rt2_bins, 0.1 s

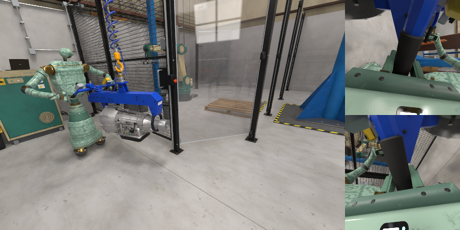R 393 -205 208, 19 95 -26, 47 -32 -82, 33. L 395 215 211, 19 -89 -41, -44 -45 78, 33. Base. Camera 2156 -1216 538, -41 84 -34, 90 42 -5

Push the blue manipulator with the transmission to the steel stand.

0 128 128 128 128 128 128 254 128 128 128 128 128 128 254 128 128 128
